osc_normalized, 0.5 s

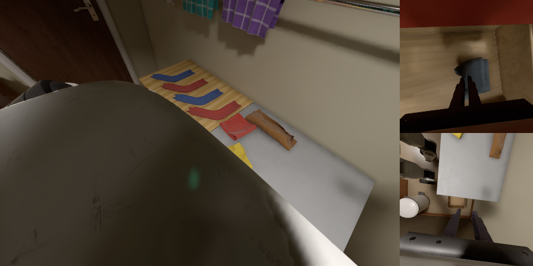R 452 -284 1032, 14 0 -99, 99 -1 14, 34. L 234 501 484, 9 -25 -96, -2 -97 25, 9. Base. Head 50 55. Camera 116 55 1298, 37 44 -82, 77 -64 0

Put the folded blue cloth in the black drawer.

[0.000, 0.000, 0.000, 0.000, 0.000, 0.000, 0.47, 0.002, 0.038, -0.029, 0.071, 0.014, -0.020, 0.62, 0.000, 0.000, 0.000, 0.000, 0.000]
